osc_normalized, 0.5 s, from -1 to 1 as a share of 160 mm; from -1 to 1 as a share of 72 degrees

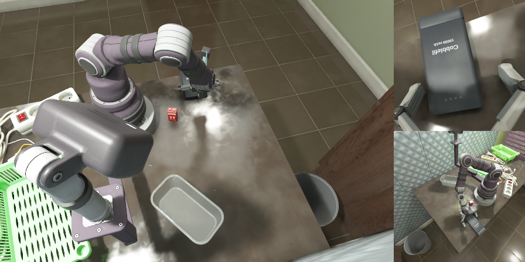R 230 71 765, 4 62 -79, 100 -6 0, 92. Camera 96 -445 1363, 13 51 -85, 97 -25 0

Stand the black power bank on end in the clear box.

[0.000, 0.000, 0.000, 0.000, 0.000, -0.004, -0.14]
